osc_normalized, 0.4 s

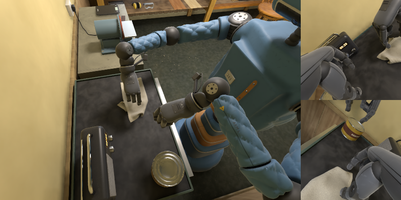R 596 -76 90, 0 4 -100, 1 100 4, 29, tips 17 15 124, 26 77 125, 6 44 75, -13 41 67. L 510 95 165, 7 -1 -100, -100 2 -7, 28, tips 17 -16 123, 26 -77 125, 6 -44 75, -13 -41 67. Camera 644 303 670, -17 -51 -84, -97 25 4

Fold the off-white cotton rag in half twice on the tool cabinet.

[0.001, -0.530, 0.018, 0.067, 0.001, 0.010, 0.40, 0.000, 0.000, 0.000, 0.000, 0.000, 0.000, 0.000, 0.000, 0.000, 0.000, 0.000, 0.000, 0.000, -0.002, 0.000, 0.000, 0.000, 0.000, 0.41, 0.000, 0.000, 0.000, 0.000, 0.000, 0.000, 0.000, 0.000, 0.000, 0.000, 0.000, 0.000]
